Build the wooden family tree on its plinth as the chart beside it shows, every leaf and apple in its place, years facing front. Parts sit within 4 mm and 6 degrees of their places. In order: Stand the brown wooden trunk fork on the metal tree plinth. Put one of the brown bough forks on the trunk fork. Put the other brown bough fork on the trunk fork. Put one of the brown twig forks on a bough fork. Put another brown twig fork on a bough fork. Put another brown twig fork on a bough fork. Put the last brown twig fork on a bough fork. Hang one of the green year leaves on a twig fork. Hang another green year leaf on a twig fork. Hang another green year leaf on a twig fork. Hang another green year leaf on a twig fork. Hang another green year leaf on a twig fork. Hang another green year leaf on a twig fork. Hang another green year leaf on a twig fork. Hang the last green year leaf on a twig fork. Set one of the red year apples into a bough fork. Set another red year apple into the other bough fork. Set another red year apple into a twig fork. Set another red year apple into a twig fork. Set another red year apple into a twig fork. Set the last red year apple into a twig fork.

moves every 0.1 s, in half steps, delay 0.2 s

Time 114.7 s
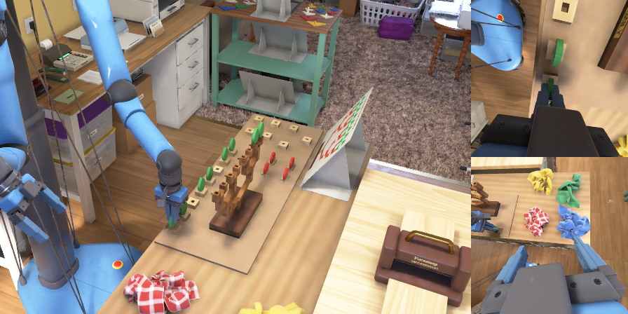C535 R399711478562578491485500401094e349709549 L461778558500600500592500460009e416699621

L515448521
L529442537498500500500
L536434549
L540430555500500502500
L544430555500500502500
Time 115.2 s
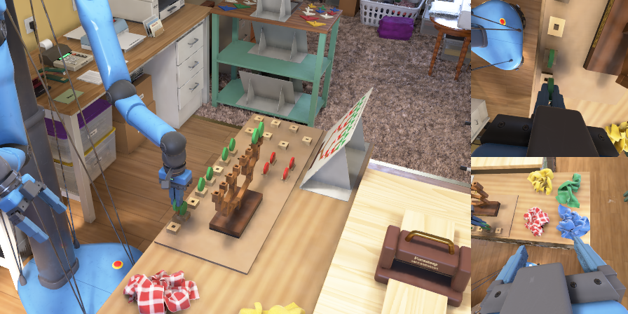C535 R399711478562578491485500401094e349709549 L467760567501600499592499460009e415702628

L546432556498500502500
L552436554
L560440552
L566446550500500502500
L570448548498500502500
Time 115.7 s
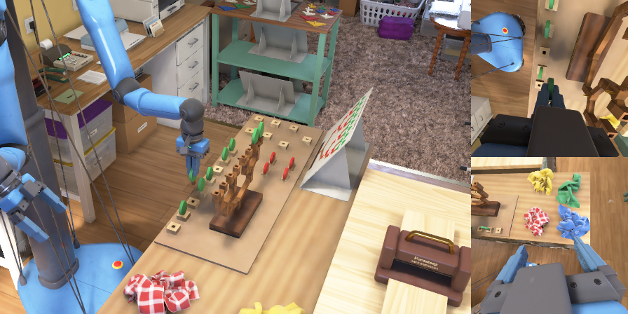C535 R399711478562578491485500401094e349709549 L480744581499600497592499460009e420701632

L572452548
L577456546498500500500
L579458545498500500500
L579460545498500500500
L577464540498500500500
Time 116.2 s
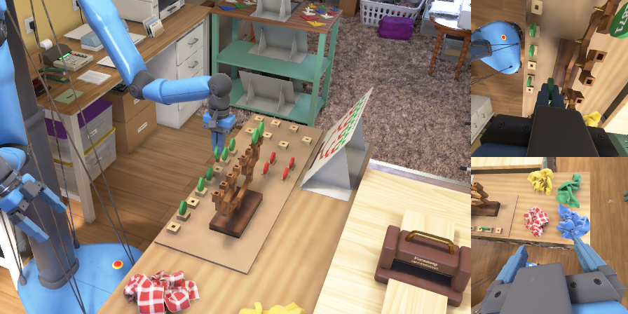C535 R399711478562578490485500401094e349709549 L501731594498600495592500460009e435695633

L571468536
L557476530498500500500
L541482521
L522490511
L506496502
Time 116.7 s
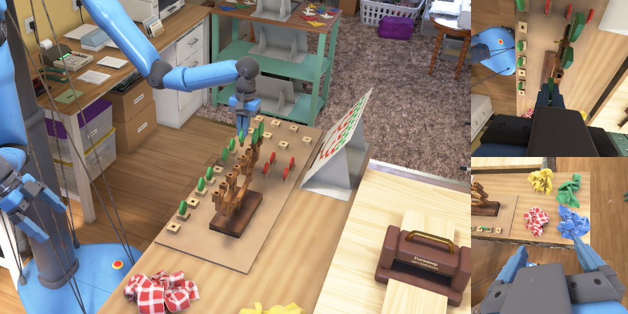C535 R399711478562578490485500401094e349709549 L519723603497600493592500460009e448686635

hold
hold
L512508494
L522516491500502500500
L518520495
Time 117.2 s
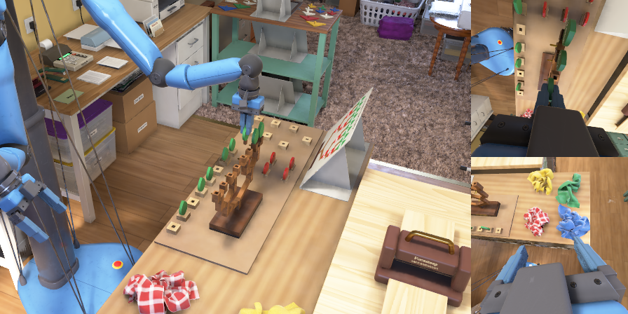C535 R399711478562578490485500401094e349709549 L521724603498600493592499460009e450684634

L508520496
L502518500498500502500
L500518502496500502500
L500518502496500502500
L498520500496498502500
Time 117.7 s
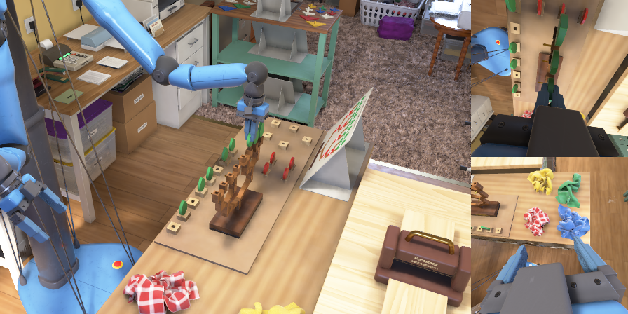C535 R399711478562578490485500401094e349709549 L524729602496600492591500459009e451683634

L500512500
hold
hold
hold
L498500500500500500523
hold
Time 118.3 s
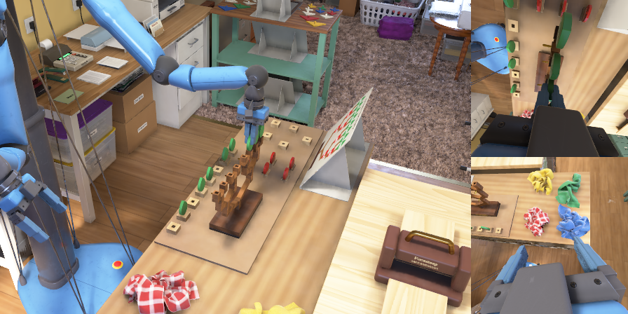C535 R399711478562578490485500401094e349709549 L523732602496599490592500460009e451683635

hold
hold
hold
L500498500
L500486502
L502466504
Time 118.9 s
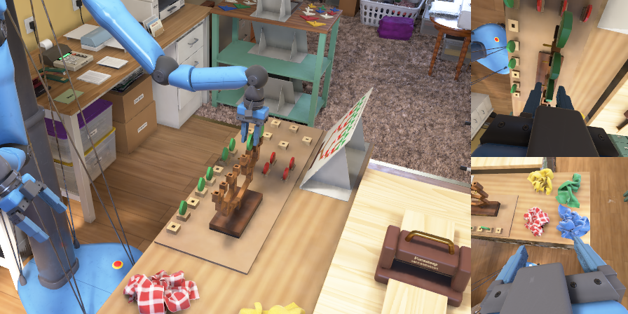C535 R399711478562578490485500401094e349709549 L523732602496599490592500460032e451683635

L502448508
L499438516500500498500
L497450540500500494500
L490478572498500488500
L483500592499500484500
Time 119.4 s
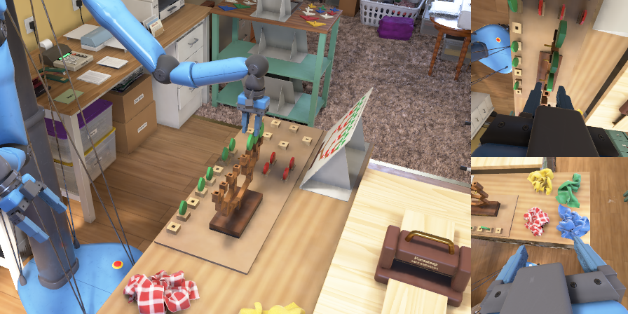C535 R399711478562578490485500401094e349709549 L524720605497599490592498460032e452683637

L481512597499500484500
L483524596498500488500
L483536592500500492500
L481546587504500496500
L481556581
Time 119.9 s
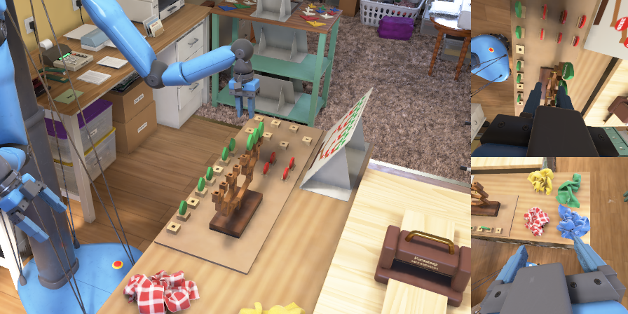C535 R399711478562578490485500401094e349709549 L519722630510599488591485460032e439696650

L484562576506500502500
L482568573508500506500
L482572569508498506500
L484574568508498508500
L484574564508500508500
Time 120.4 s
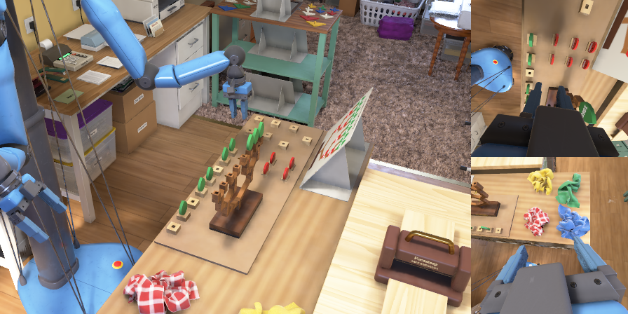C535 R399711478562578491485500401094e349709549 L514740652509599493591489460032e431700657

L484576558508500508500
L486576548506500506500
L491576538506500504500
L493568526
L498554514502500502500
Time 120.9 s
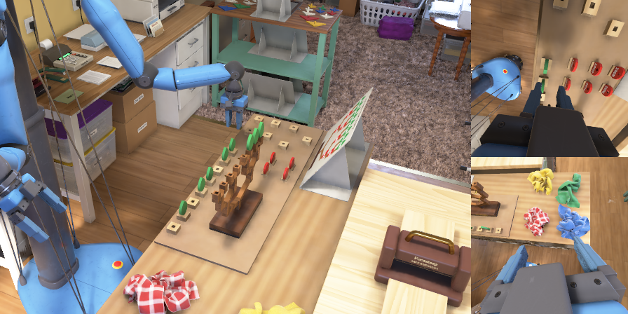C535 R399711478562578490485500401094e349709549 L510761668501600499592498460032e430701661

L500534506
L500512500
hold
hold
hold
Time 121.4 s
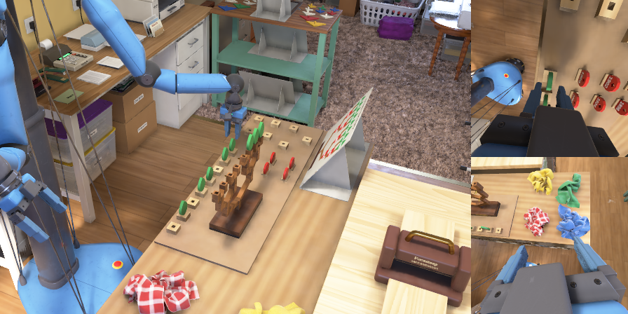C535 R399711478562578490485500401094e349709549 L510772671500600500592500460032e431700661

L500522500
L500542500
L500544500
L500534500
L500518500500500498500
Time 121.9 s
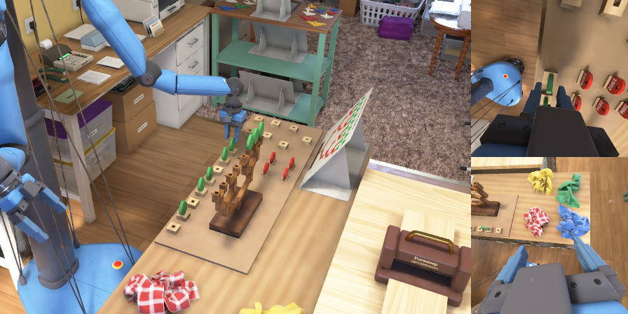C535 R399711478562578490485500401094e349709549 L510779671500600500592501460032e433699662

hold
hold
L500500500500500500468
L500500500
hold
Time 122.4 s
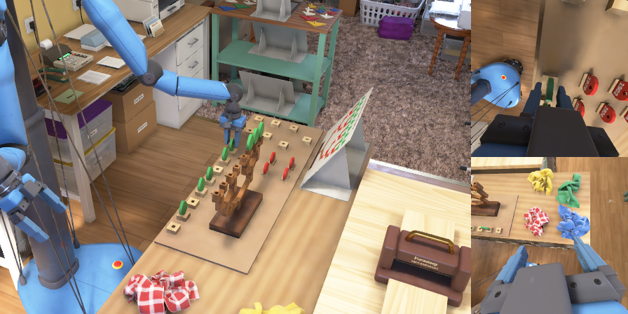C535 R399711478562578490485500401094e349709549 L510781671500600500592500460032e434699662

hold
hold
hold
hold
hold
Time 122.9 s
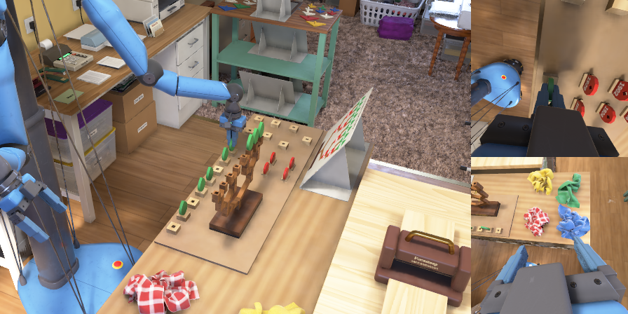C535 R399711478562578490485500401094e349709549 L510781671500600500592500460009e434699662

L500484500
L500468500
L498460500
L496456496
L495446478498500500500
L493438456498500502500
